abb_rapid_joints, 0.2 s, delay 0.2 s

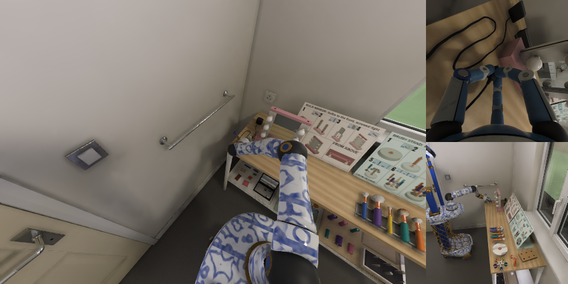R joints 0 79 44 86 44 -70 9, 703 186 48, 82 -26 -52, -2 -90 43, 5, tips 0 -13 145, 4 2 141, -11 8 145. Torso joints 571. Base. Head 22 50. Camera 12 180 811, 60 24 -77, 38 -93 0
MoveAbsJ [-0.5,78.6,44.0,85.7,44.2,-69.7,9.3], vmax, fine, tool0;
g_MoveTo 4.9;
Set_thumb [0.0,-13.5,145.1];
Set_index [3.9,2.3,141.0];
Set_middle [-10.8,7.8,145.3];
Set_torso [570.6];
Set_base [0.0,0.0,0.0];
Set_head [22.0,49.9];

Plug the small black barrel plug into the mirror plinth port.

MoveAbsJ [-1.0,78.7,43.2,84.6,45.4,-69.9,6.9], vmax, fine, tool0;
g_MoveTo 0.0;
Set_thumb [0.0,-6.0,141.5];
Set_index [3.6,1.8,140.7];
Set_middle [-4.9,-2.6,140.2];
